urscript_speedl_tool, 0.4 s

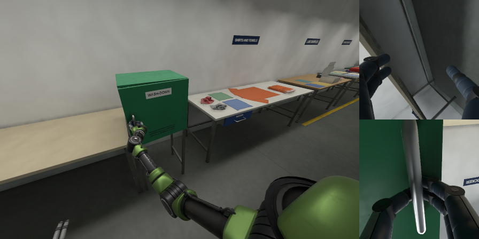R -326 469 710, -59 1 81, -81 0 -59, 0, tips 0 -3 144, 12 4 146, -12 4 146. L -584 804 197, -54 49 68, -9 77 -64, 91, tips 0 54 146, 12 -54 147, -12 -53 147. Base. Head -24 32. Camera 1500, 0 53 85, 100 0 0

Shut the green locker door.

speedl(in_tool([0.001, 0.000, 0.001, 0.00, 0.00, 0.00]), a=5) # right
rq_move(255) # right
set_thumb([0.000, 0.000, 0.000]) # right
set_index([0.000, 0.000, 0.000]) # right
set_middle([0.000, 0.000, 0.000]) # right
speedl(in_tool([0.000, 0.000, 0.000, 0.00, 0.00, 0.00]), a=5) # left
rq_move(72) # left
set_thumb([0.000, 0.000, 0.000]) # left
set_index([0.000, 0.000, 0.000]) # left
set_middle([0.000, 0.000, 0.000]) # left
set_base([0.000, 0.000, 0.000])
set_head([0.00, 0.00])
